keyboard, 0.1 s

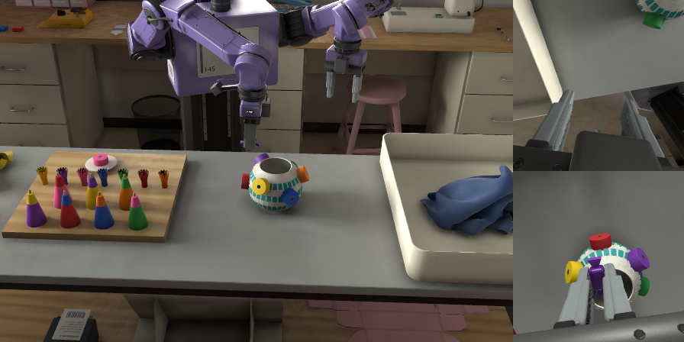R -13 750 1334, -4 100 3, 6 -3 100, 16. L 230 684 1469, 0 100 0, -91 0 42, 58. Base. Camera 940, 0 53 85, 100 0 0

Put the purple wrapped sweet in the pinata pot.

R> d13 f9 w1 q2 l1 x4
